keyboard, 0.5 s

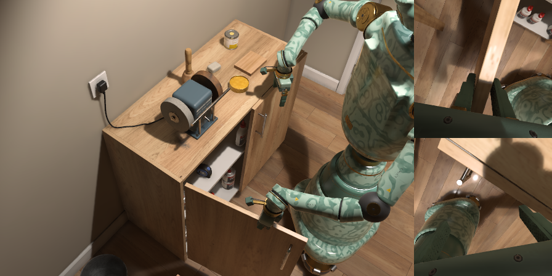R 347 1323 1300, 0 100 0, -14 0 99, 110. L 232 1393 703, -15 99 6, 41 1 91, 25. Camera 1715, 2 78 62, 100 -2 0

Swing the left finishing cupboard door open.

L> a15 s28 k1 e4 j1 x1
